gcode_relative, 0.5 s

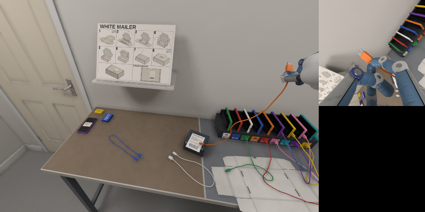R 488 -155 546, 89 -1 -45, -45 -1 -89, 11, tips 0 27 99, 7 3 143, -6 2 144. Base. Camera 26 166 721, 79 13 -60, 17 -99 0

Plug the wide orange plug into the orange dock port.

G91 G1 X-43.9 Y-32.2 Z30.8 A0.9 B-1.9 C-10.6 S0.0
